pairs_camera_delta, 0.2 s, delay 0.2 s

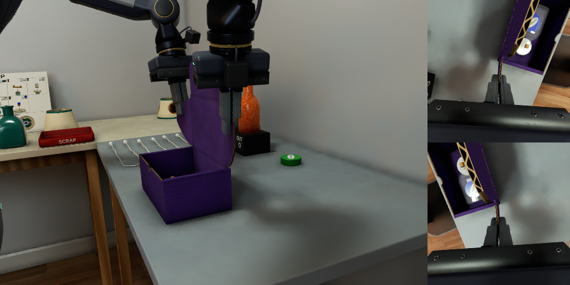R 27 -27 565, 2 91 42, 98 -9 17, 2. L -73 -76 793, 17 98 6, -81 18 -56, 2. Base. Camera 266, -4 -97 -22

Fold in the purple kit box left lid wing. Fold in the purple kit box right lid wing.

R: position x=-14 y=+1 z=+1 rotation rx=+1.2 ry=+16.8 rz=+3.6 grip=-2 | L: position x=-8 y=+3 z=-9 rotation rx=-0.9 ry=-17.1 rz=-4.1 grip=-2 | base forward=+0 left=+0 turn_left=+0.0
